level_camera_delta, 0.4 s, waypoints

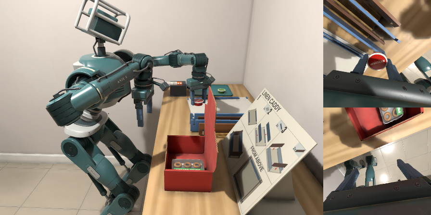R -70 401 837, 0 100 0, -22 0 -98, 110. L 174 455 1112, 2 100 2, -94 3 -35, 51. Base. Camera 587, -1 40 92, 100 2 0

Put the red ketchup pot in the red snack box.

R500500500 L500500500500500500494 B495474508
